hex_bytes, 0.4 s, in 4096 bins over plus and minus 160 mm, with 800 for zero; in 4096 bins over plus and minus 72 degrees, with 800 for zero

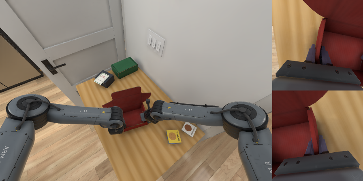R 63 750 312, -13 91 39, 95 0 30, 13. L -124 738 250, -12 91 40, 95 0 30, 19. Base. Head 4 55. Camera 771, 0 82 58, 100 0 0

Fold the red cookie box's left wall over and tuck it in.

800800800800800800E917F67DD81F801806800FFA800800800800800
